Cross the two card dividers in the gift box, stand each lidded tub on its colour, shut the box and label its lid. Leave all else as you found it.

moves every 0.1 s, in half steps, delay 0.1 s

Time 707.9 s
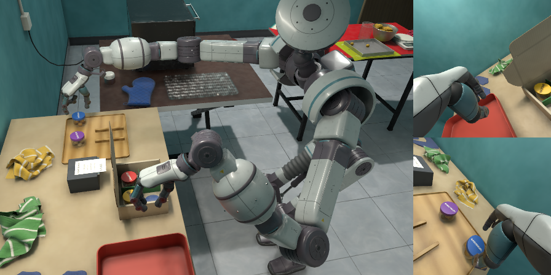C539 R361739596498600503422500437049t521511653i521605654m509554593e486683651 L471699426483598495595517525022t522463653i530421654m506420655e587728417

R500536500t500503500i500497500
R499526502t500506500i500494500
R499516502
Rt500505500i500495500
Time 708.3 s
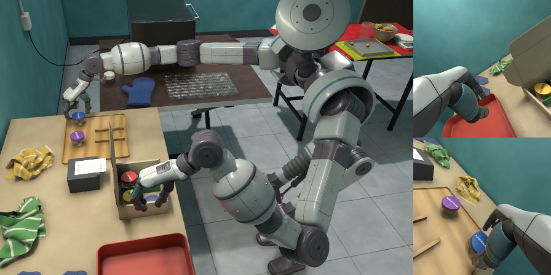C539 R360747596498600503422500437045t521513653i521603654m509554593e486686650 L471699426483598495595517525022t522463653i530421654m506420655e587728417

R500502500t500504500i500495500
Ri500495500
Rt500504500i500495500
Rt501500500i500499500
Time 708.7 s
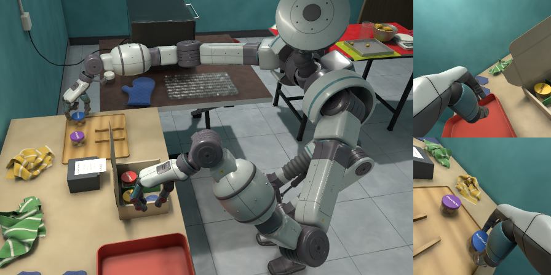C539 R360748596498600503422500437037t521518653i521596654m509554593e486687650 L471699426483598495595517525022t522463653i530421654m506420655e587728417

Rt501504500i501496500m500500499
Rt501507499i501493499m500500496
Rt500509499i501491499
Rm500500496
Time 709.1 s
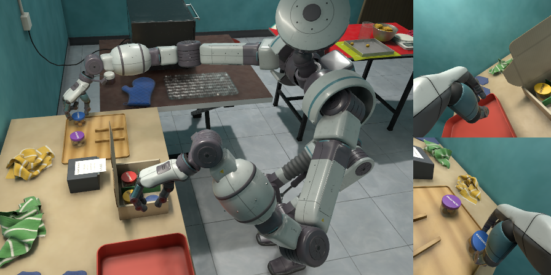C539 R360748596498600503422500437035t522519653i522595654m509554590e486687650 L471699426483598495595517525022t522463653i530421654m506420655e587728417

Rt500510499i501491499m500500496
Rm500500496
Rm500500496
hold
